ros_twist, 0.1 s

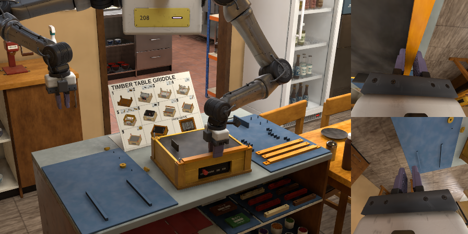R 340 -339 331, 0 0 -100, -41 91 0, 15. L 300 198 121, -1 0 -100, 91 41 -1, 21. Base. Camera 1704 32 846, -92 1 -38, 1 100 0

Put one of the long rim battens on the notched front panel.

right_twist: {linear: {x: 0.000, y: 0.000, z: 0.000}, angular: {x: 0.00, y: 0.00, z: 0.00}}
right_gripper: {position: 0.015}
left_twist: {linear: {x: 0.000, y: 0.000, z: -0.009}, angular: {x: 0.00, y: 0.00, z: 0.00}}
left_gripper: {position: 0.000}
cmd_vel: {linear: {x: 0.000, y: 0.000}, angular: {z: 0.00}}
